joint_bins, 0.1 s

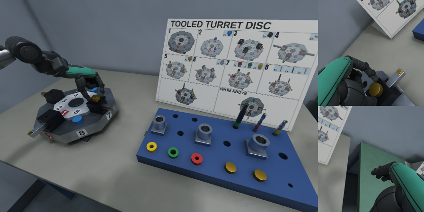R joints 116 87 -56 118 84 -112 48, 372 -401 306, 0 1 -100, 90 -43 0, 96, tips 15 -12 123, 21 106 124, 4 106 125, -13 107 122, -28 104 102. L joints 88 95 -71 115 91 -60 5, 469 388 100, 1 0 -100, -96 27 -1, 13, tips 6 -27 126, 27 -65 126, 6 -45 69, -10 -42 62, -21 -40 57. Torso joints 219. Base. Head 17 32. Camera 154 27 383, 72 25 -65, 29 -96 -5

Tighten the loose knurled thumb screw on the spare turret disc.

128 128 128 128 128 128 128 255 128 128 128 128 128 128 128 128 128 128 128 128 128 128 128 128 128 128 128 128 128 128 48 129 126 128 127 130 128 128 128 128 128 128 128 128 128 128 128 128 128 128 128 128
